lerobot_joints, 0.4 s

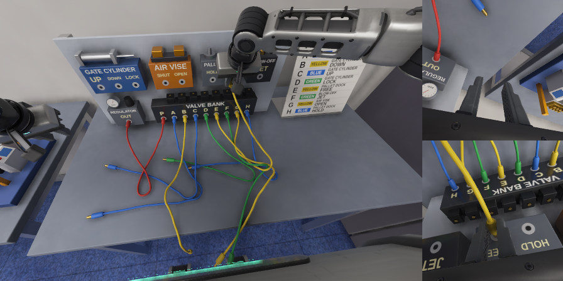R joints 96 34 -98 95 66 -70 67, 575 -131 222, 52 0 -85, 0 100 0, 13. L joints 110 79 -121 120 60 -65 69, 449 380 178, 47 17 -87, -34 94 0, 30. Torso joints 468. Base. Head -7 52. Camera 115 -9 514, 61 -8 -79, -12 -99 0
{"right_j1.pos": 95.7, "right_j2.pos": 33.7, "right_j3.pos": -98.0, "right_j4.pos": 94.7, "right_j5.pos": 65.6, "right_j6.pos": -70.5, "right_j7.pos": 67.0, "right_grip.pos": 12, "left_j1.pos": 110.1, "left_j2.pos": 78.9, "left_j3.pos": -120.7, "left_j4.pos": 119.7, "left_j5.pos": 59.6, "left_j6.pos": -65.3, "left_j7.pos": 68.9, "left_grip.pos": 28, "t1.pos": 467.7, "forward.pos": 0.0, "left.pos": 0.0, "turn_left.pos": 0.0, "pan.pos": -7.0, "tilt.pos": 52.0}

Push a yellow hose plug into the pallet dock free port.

{"right_j1.pos": 95.2, "right_j2.pos": 31.3, "right_j3.pos": -97.2, "right_j4.pos": 88.6, "right_j5.pos": 67.1, "right_j6.pos": -69.5, "right_j7.pos": 63.1, "right_grip.pos": 0, "left_j1.pos": 110.0, "left_j2.pos": 78.6, "left_j3.pos": -120.8, "left_j4.pos": 119.4, "left_j5.pos": 59.7, "left_j6.pos": -65.2, "left_j7.pos": 68.8, "left_grip.pos": 28, "t1.pos": 467.7, "forward.pos": -0.2, "left.pos": 0.0, "turn_left.pos": 0.0, "pan.pos": -7.0, "tilt.pos": 51.8}
